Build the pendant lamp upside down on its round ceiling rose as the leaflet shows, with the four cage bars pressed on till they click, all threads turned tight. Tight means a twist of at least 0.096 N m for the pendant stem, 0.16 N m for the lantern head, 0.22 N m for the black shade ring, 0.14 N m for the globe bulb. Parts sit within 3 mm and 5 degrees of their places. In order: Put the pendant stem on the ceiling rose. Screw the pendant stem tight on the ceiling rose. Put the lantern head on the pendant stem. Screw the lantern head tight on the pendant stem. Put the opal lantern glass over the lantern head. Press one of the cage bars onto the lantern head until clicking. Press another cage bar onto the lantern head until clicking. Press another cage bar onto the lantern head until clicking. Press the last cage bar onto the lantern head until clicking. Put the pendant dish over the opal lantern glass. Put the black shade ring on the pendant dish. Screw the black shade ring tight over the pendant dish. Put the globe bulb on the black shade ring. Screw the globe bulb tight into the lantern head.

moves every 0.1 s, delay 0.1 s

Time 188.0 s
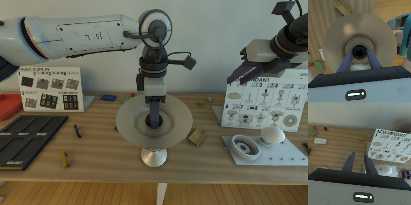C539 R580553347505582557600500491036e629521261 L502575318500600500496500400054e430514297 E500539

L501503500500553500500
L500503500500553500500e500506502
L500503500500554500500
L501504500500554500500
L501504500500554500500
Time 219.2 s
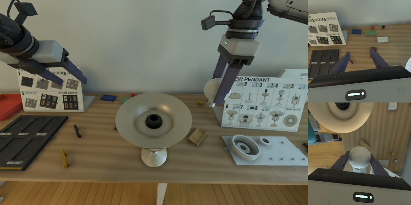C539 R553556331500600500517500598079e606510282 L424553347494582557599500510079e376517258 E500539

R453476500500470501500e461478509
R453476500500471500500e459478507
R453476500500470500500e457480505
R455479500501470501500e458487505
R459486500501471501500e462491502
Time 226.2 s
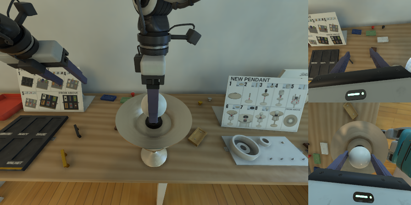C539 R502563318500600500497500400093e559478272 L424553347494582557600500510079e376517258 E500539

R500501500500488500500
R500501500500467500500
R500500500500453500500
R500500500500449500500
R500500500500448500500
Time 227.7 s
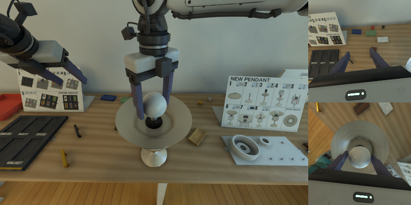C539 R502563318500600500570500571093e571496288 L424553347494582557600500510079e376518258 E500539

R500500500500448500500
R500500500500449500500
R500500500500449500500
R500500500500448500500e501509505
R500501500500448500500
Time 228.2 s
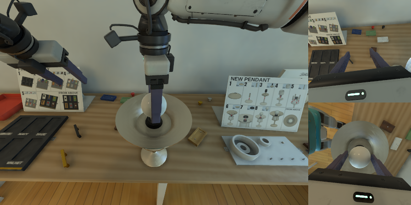C539 R502562318500600500479500598093e573502292 L424553347494582557600500510079e376517258 E500539

R500500500500448500500
R500500500500448499500
R500500500500448499500
R500500499500448500500e499508504
R500500500500449500500
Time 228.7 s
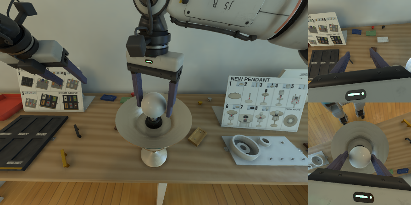C539 R502563318500600500404500527093e573509295 L424553347494582557600500510079e376518258 E500539

R500500500500449500500
R500501500500448499500
R500501500500448499500
R499500500500460500500
R500500500500481500500
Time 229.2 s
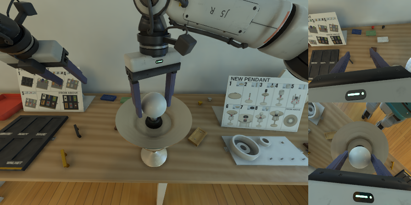C539 R502563318500600500418500442093e572513297 L424553347494582557600500510079e376517258 E500539

hold
hold
R500500500500500500481
hold
hold
hold
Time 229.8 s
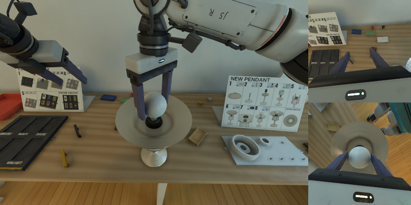C539 R502563318500600500429500429093e572514298 L424553347494582557600500510079e376517258 E500539

hold
hold
R500500500500504500500e501495498
R500502500500523500500
R500503500500544500500
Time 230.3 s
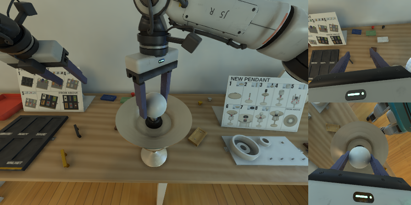C539 R502563318500600500425500434078e572513297 L424553347494582557600500510079e376517258 E500539

R500503500500553500500
R500503500500555500500
R500503500500555500500
R500503500500555500500e501489495
R500503500500555500500
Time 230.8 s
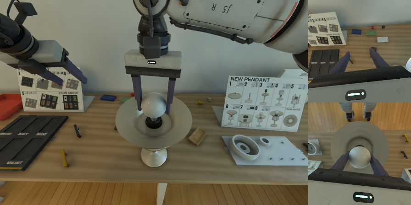C539 R502563318500600500404500528078e573509296 L424553347494582557600500510079e376517258 E500539

R500503500500556500500
R500503500500556500500
R500503500500555500500e500488494
R500503500500555500500
R501503500500555500500
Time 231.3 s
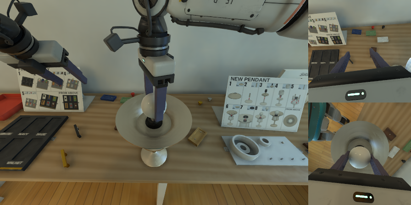C539 R502563318500600500476500597078e573503293 L424553347494582557600500510079e376518258 E500539

R501503500500555500500
R500503500500555500500e497487492
R500503500500555500500
R500503500500555500500
R500503500500555500500
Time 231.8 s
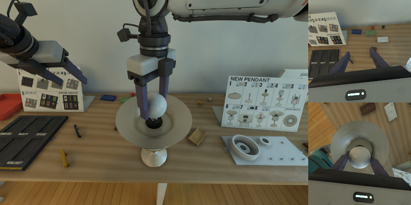C539 R502563318500600500572500570078e572496289 L424553347494582557599500510079e376518258 E500539

R500503500500555500500e494485489
R500503499500555500500
R500503499500555500500
R500503500499555500500
R500503500499556500500
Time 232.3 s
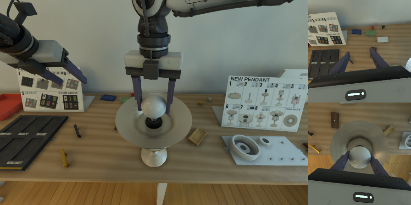C539 R502563318500600500596500474078e569489283 L424553347494582557600500510079e376517258 E500539

R500503499500556500500e489485486
R500503499500555500500
R500503500500555500500
R500503500500555500500
R500501500500555500500
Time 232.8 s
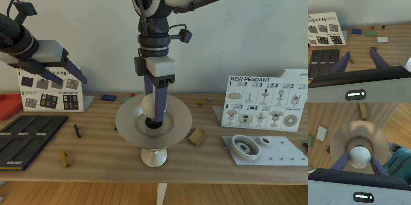C539 R502563318500600500525500403078e563482276 L424553347494582557600500510079e376517258 E500539

R500500500500551499500
R500500500500532499500
hold
hold
R500499500500500500500
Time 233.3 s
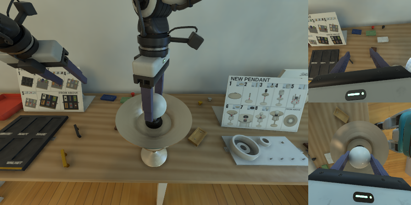C539 R502563318500600500467500406078e558478271 L424553347494582557600500510079e376517258 E500539

R500499500500500500515
hold
hold
R500500500
R500501500500496500500
R500501500500477500500
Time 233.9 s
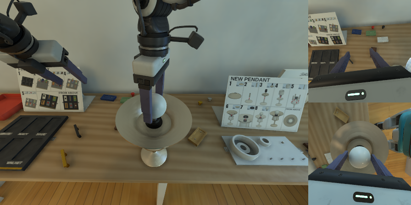C539 R502563318500600500466500406093e558478271 L424553347494582557600500510079e376517258 E500539

R500500500500457500500
R500500500500447500500e512510513
R500500500500445500500
R500500499500445500500
R500500500500446500500
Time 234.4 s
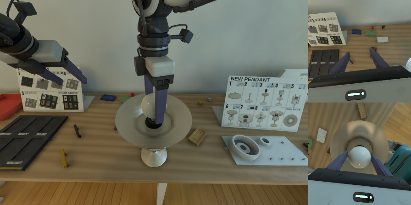C539 R502563318500600500541500409093e564482276 L424553347494582557600500510079e376517258 E500539

R501501500500446500500
R500501500500446500500
R500500500500445500500e506512510
R500500500500445500500
R500500500500446500500
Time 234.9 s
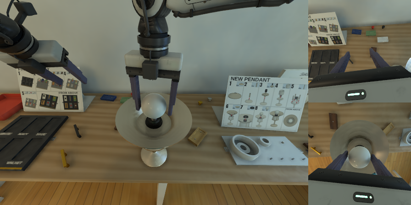C539 R502563317500600500599500489093e569490284 L424553347494582557600500510079e376517258 E500539

R500500500500446500500
R500500500500446500500
R500500500500445500500e504511508
R500500500500445500500
R499500500500446500500
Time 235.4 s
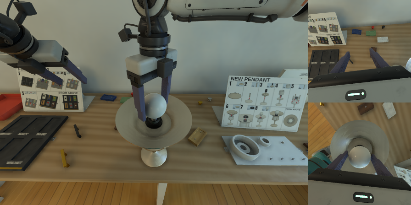C539 R502563318500600500560500580093e572497289 L424553347494582557600500510079e376517258 E500539

R500501500500446500500
R500501500500445500500
R500500500500445500500e501510505
R500500500500446500500
R500500500500446500500
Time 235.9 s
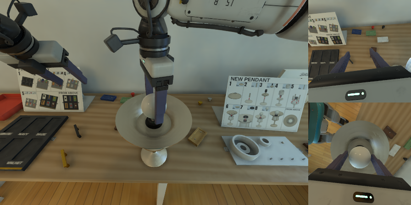C539 R502563318500600500462500592093e573504293 L424553347494582557600500510079e376518258 E500539

R500500500500445499500
R500500500500445500500
R500500500500446500500e499508504
R500500500500446499500
R500500500500445499500
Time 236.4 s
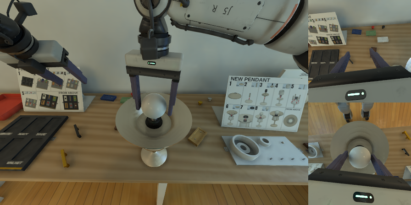C539 R502563318500600500401500514093e573510296 L424553347494582557600500510079e376517258 E500539

R500501500500445500500
R500501500500449500500
R500500500500469500500
R499499500500489500500
R500500500
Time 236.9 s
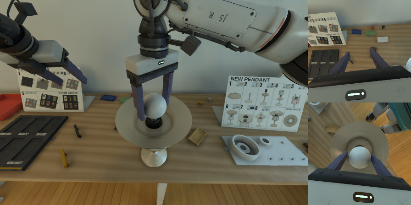C539 R502563318500600500427500432093e572515298 L424553347494582557600500510079e376517258 E500539

hold
hold
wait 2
R500501500500500500481
hold
hold
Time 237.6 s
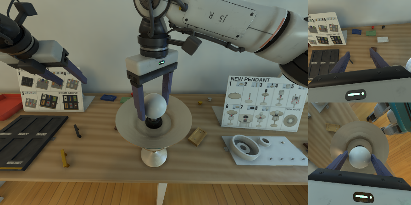C539 R502564318500600500428500430093e572515298 L424553347494582557600500510079e376517258 E500539

hold
hold
hold
R500500500500504500500
R500501500500523500495e501492497
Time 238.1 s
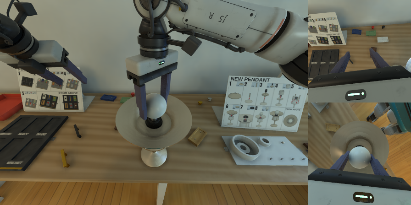C539 R502564318500600500428500431079e572515298 L424553347494582557600500510079e376517258 E500539

R500502500500544500500
R500503500500553500500
R500503500500555500500
R500503500500555500500
R500503500500555500500
